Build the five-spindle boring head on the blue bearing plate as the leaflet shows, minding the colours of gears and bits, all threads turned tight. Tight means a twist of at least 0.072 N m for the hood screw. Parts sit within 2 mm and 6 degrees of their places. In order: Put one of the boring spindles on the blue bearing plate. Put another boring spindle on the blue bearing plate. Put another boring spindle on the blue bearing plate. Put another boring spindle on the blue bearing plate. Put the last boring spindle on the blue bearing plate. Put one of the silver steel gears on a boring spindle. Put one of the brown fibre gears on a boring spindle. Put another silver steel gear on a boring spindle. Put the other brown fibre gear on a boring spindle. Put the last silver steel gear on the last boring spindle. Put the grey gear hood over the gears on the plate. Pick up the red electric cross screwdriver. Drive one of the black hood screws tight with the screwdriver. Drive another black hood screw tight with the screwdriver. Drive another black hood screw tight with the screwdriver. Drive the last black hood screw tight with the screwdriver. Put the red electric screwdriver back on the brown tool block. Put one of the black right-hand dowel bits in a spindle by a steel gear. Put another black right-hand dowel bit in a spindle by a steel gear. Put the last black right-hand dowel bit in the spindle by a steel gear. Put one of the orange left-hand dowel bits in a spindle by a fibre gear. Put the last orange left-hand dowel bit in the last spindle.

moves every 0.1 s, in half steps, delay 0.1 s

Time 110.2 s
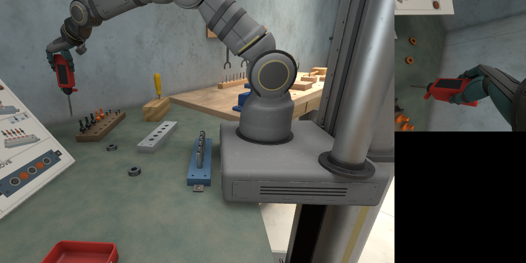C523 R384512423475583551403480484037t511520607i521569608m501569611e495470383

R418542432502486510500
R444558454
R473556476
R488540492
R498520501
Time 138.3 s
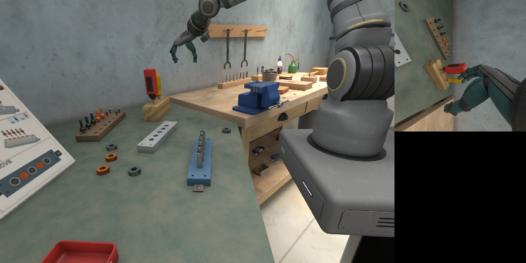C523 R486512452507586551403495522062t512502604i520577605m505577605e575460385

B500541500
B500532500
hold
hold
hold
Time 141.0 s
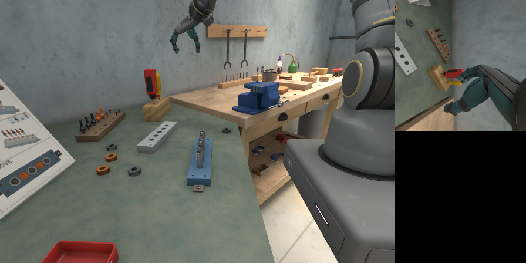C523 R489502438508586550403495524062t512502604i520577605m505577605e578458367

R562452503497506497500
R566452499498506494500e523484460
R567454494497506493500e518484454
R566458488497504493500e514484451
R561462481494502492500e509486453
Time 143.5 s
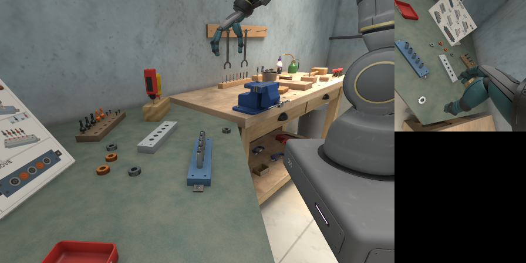C523 R524505424506600504400506492062t512502604i520577605m505577605e570453353

R501504502
hold
R500502500498500501500
hold
hold
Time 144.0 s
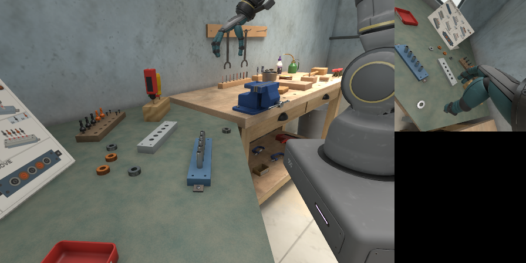C523 R524506425500600500400500490062t512502604i520577605m505577605e570454355

hold
R498508501t500503500i500498500m500498500
R498522501t500505500i500495500m500495500
R498546501t500505500
R498568501t500505500i500495500m501495500
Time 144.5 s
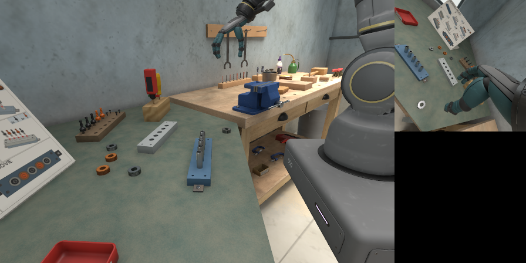C523 R524508425500600500400500491058t513504604i520574605m505575605e570454355

R498594501t500505500i500495500m501495500
R498616501i500498500m500498500
R498632501t501514499i499493500m500493499
R498638501502500499500t500503500i500498500m500498500
R498638501t501511499i499493499m500493499
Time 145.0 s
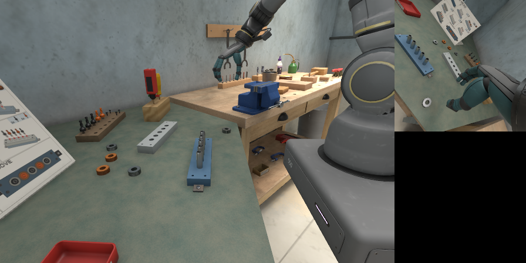C523 R524526425500600499400500490046t513510604i520569605m505569605e567456360

R500632500t500495500i500502500m500501500
R500616500m500502500
R500594500
R498566501
R497542499
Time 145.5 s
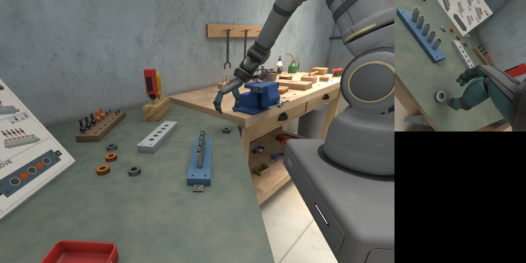C523 R524557425500600500400500490042t513513604i520567605m506567605e562462370

R500520500
R500508500
hold
hold
hold
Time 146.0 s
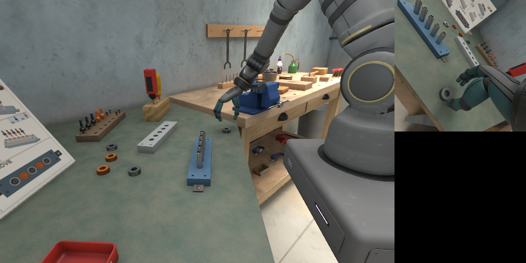C523 R524562425500600500400500491043t513512604i520567605m506567605e562464373

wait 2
R497508499t500503500i500499500m500499500
R497522499t500507500i500497500m500497500
R496540500t500502500i500499500m500499500
R496550500t500499500i500499500m500499500
R496548500
R497538499
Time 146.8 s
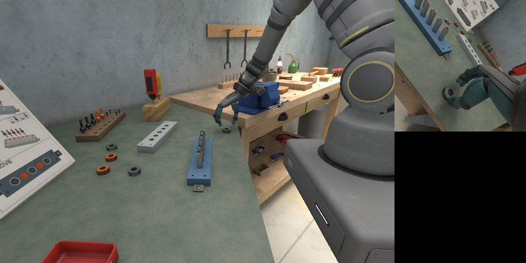C523 R523568425500600500400500490038t513515604i520566605m506566605e560466376

R499522498
hold
hold
hold
Rt500502500i500497500m500498500
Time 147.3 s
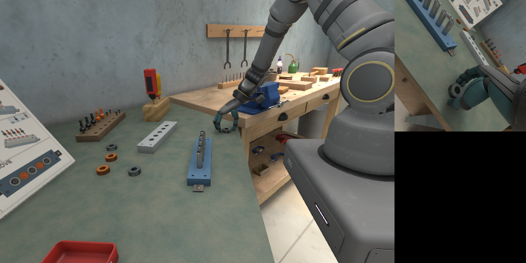C523 R523573425500600500400500491040t513514604i520566605m506566605e560469378

Rt500504500i500495500m500495500
Ri500495500
Rt500504500i500495500m500495500
Rt500504500i500495500m500495500
R498500501i500495500m500495500
Rt500503500i500494500m500495500
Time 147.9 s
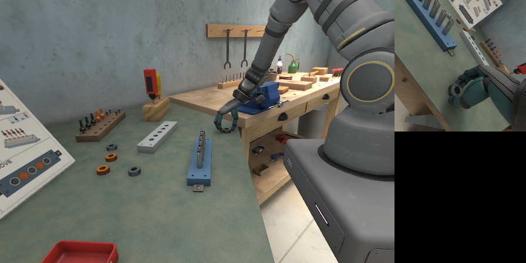C523 R523573425500600500400500491028t513518604i520559606m505559605e560469378

Rt500501500i500499500m500499500
Rt500506499i500498499m500499499
Rt500509499i500497499m500498499
hold
Rt501509498i499495499m500496499
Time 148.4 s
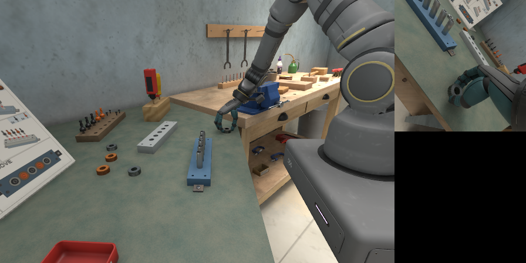C523 R523573425500600500400500491025t513519604i520557606m506558605e560469379

Rm500495499
hold
hold
R500492500
R499484498
R495472493
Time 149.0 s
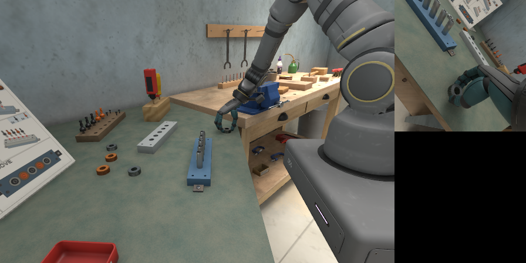C523 R523573425500600500400500491025t513519604i520556606m506557605e560469378

R487464484
R471456462500504500500
R456448440500510500500
R440442417500514500500
R430438403500516500500
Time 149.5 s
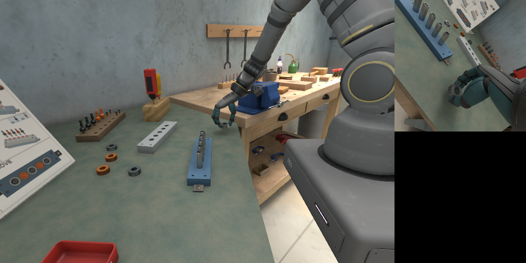C523 R519565419500600500400500493025t513519604i520556606m506557605e561463371

R425438397500516500500
R427440396498516501500
R433452406498516501500
R444466421498514501500
R461486447
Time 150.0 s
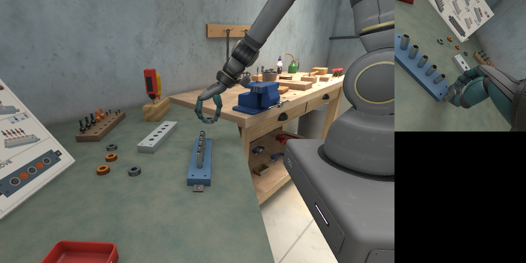C523 R504552398500600501400500506025t513519604i520556606m506557605e565454352

R476502469
hold
R496506495500500500500
hold
hold
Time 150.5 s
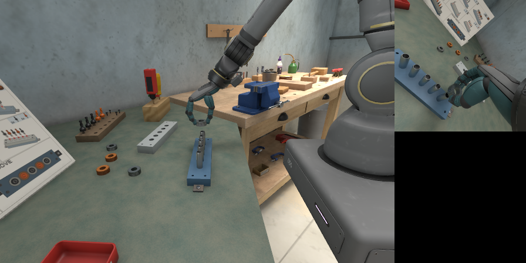C523 R499551390500600500400500509025t513519604i520556606m506557605e566453349

hold
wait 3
R504506498
R509514496
R509520496
R506520498
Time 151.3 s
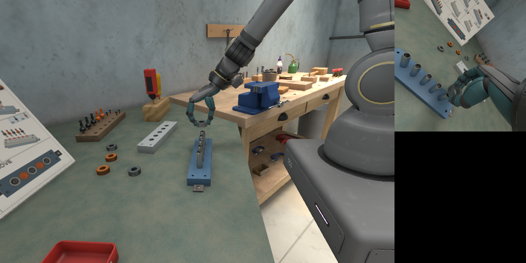C523 R499552390500600500400500509025t513519604i520556606m506557605e566453349

R498516501
R495514504
R493510505
R495510504
R496508502
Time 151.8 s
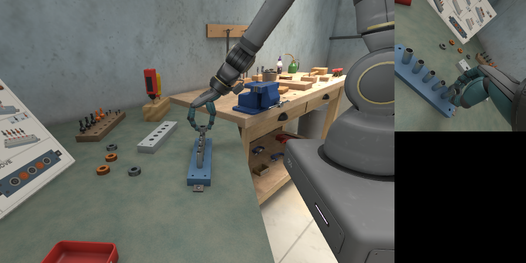C523 R499556390500600500400500509025t513519604i520556606m506557605e564454351

R498508501
R498506501
R500506500
hold
R500502500
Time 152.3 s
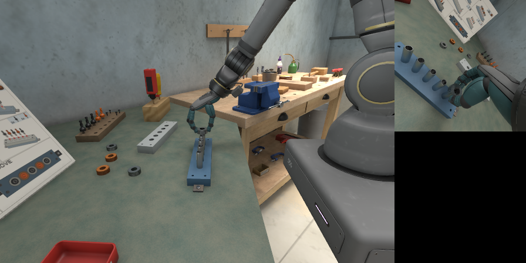C523 R499558390500600500400500509025t513519604i520556606m506557605e563454352

hold
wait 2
R500504500
R500512500
R500522500
R500530500
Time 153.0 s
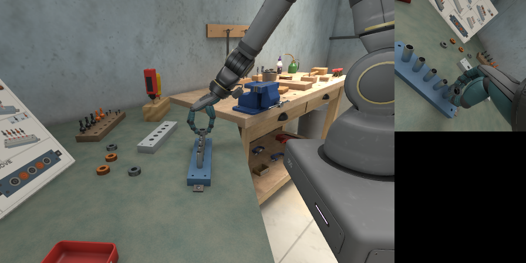C523 R499559390500600500400500509025t513519604i520556606m506557605e563454353

R500536500
R500538500
R498530501
R498520501
R500510500
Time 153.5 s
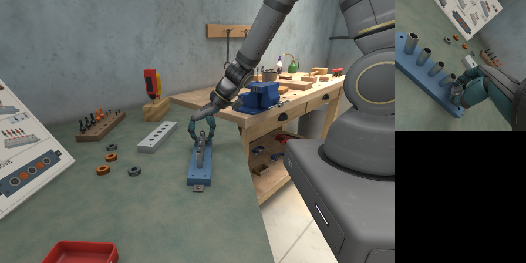C523 R499566390500600500400500509025t513519604i520556606m506557605e559457357

hold
hold
hold
Rt501506499i500497499m499496498
Rt500502500i500499500m500499500
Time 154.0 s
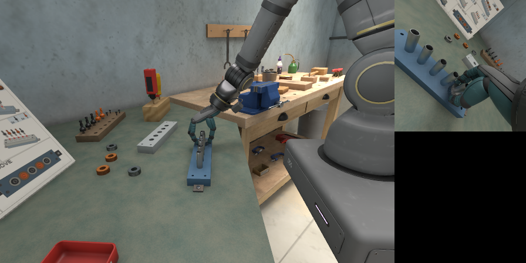C523 R499568390500600500400500509025t513519604i520556606m506557605e558457358

Rt500499500i500501500m500501500
Rt500499500i500501500m500502500
Rt500498500i500502500m500502500
Rt500498500i500503500m500503500
Rt500495500i500507500m500507500
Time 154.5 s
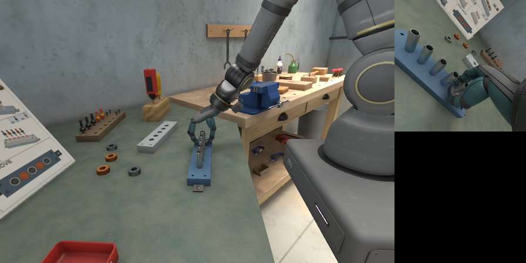C523 R499568390500600500400500509029t513517604i520558606m505559605e558457358

Rt500494500i500509500m500508500
hold
hold
hold
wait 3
R498490501
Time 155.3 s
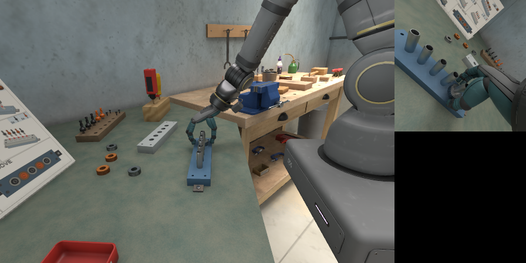C523 R499568390500600500400500509044t513511604i520568606m506568606e558457358

R498478501
R498454501
R497434499
R482410494
R462404485500498500500
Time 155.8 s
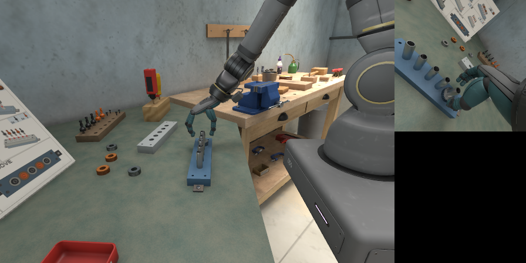C523 R499561390500600500400500509044t513511604i520568606m506568606e562455354

R425430475500494500500
R392468464500492500500
R372504457499490498500
R364518454500490500500
R366524453500490500500
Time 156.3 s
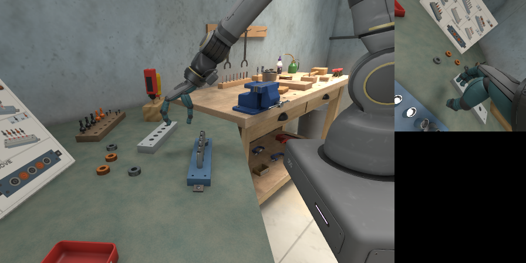C523 R480549383501600501400501504044t513511604i520568606m506568606e560455350

R366526453499490503500
R366526453499490503500
R366528453499490503500
R369526454501490502500
R376528456501490502500
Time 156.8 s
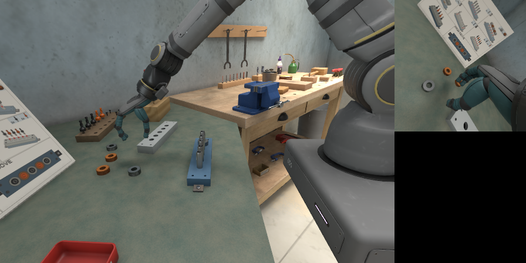C523 R450555373501600500400501496044t513511604i520568606m506568606e540465352

R394528463501492502500
R415532472501494502500
R446530483499496503500
R468526491
R488516496
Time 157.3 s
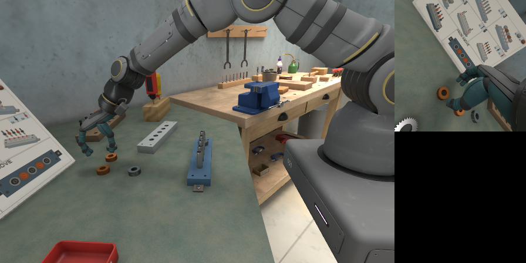C523 R430561366501600501400501491044t513511604i520568606m506568606e524481349

hold
hold
R501500502
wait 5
R501500502
hold
hold
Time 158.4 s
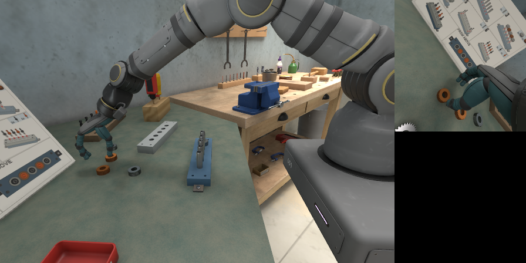C523 R429562366500600500400500491044t513511604i520568606m506568606e523483350

R503508501t500504500i500498500m500498500
R504520500t500508499i500496499m500496499
R506538498t500503500i500499500m500498500
R507550497t499499500i500499500
R505550496i500501500m500501500
R504540498
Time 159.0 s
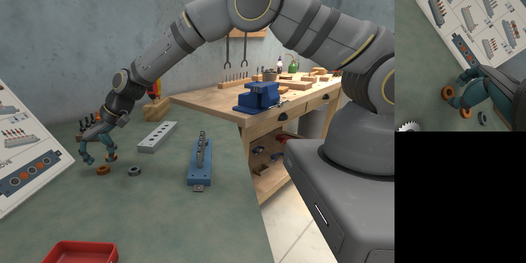C523 R430568365500600500400500491038t513515604i520566605m506565605e522484351

Rt500499500
R501508502
hold
hold
Rt500505500i500495500m500495500
hold
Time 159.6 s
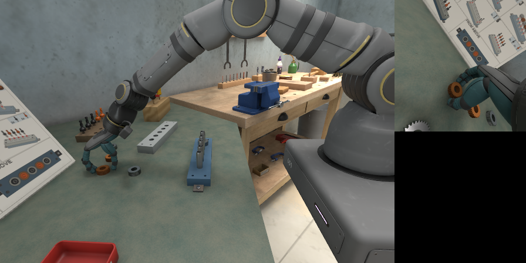C523 R431573365500600500400500491040t513513604i520566605m506566605e521487352

Rt500505500i500495500m500495500
Rt500504500i500495500m500495500
Rt500504500i500495500m500495500
Rt500504500i500495500m500495500
Rt500501500i500499500m500499500
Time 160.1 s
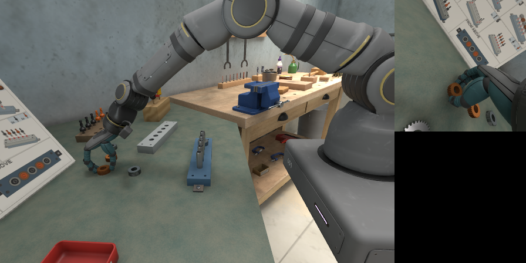C523 R431573365500600500400500491027t513519605i520559605m506558605e522487352

Rt500505499i499499499m500499499
Rt501509498i499497499m500497499
hold
Ri500495499m500496499
hold
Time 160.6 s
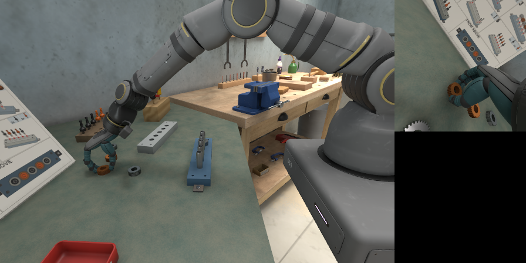C523 R431573365500600500400500491025t513520604i520558605m506558605e522487352

hold
R500492500
R503484501
R510474503
R522468506
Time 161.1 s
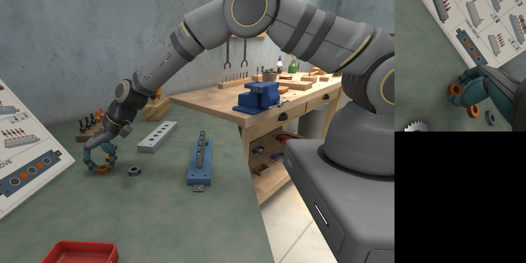C523 R431572365500600500400500491025t513520604i520558605m506557605e522486352

R548462513500498500500
R576460521
R606458528499496498500
R624458533499496498500e587418523
R636458535
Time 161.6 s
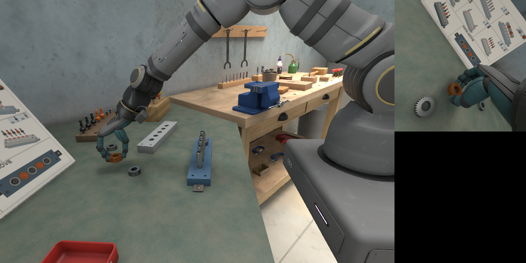C523 R442564368499600500401499490025t513520604i520558605m506557605e531474355

R638460536499496498500
R640460535499494498500
R640460535499494498500
R637460534499494498500
R632464532
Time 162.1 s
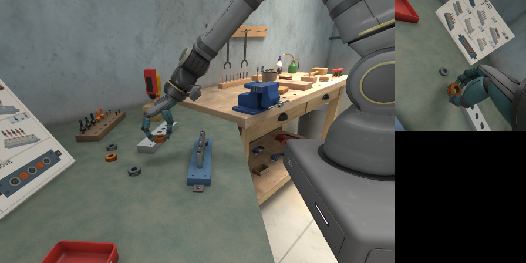C523 R470556375499600501401499487025t513520604i520558605m506557605e553459357

R616472530499496498500
R597484525
R565498516
R539510510
hold
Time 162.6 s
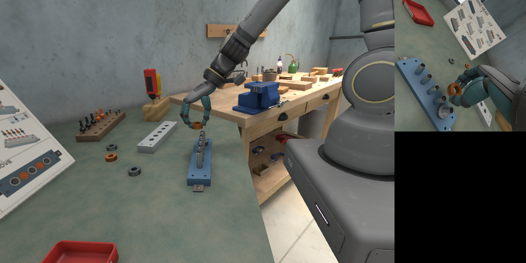C523 R497550382499600501401499484025t513520604i520558605m506557605e567453349

R505508502
hold
hold
hold
hold
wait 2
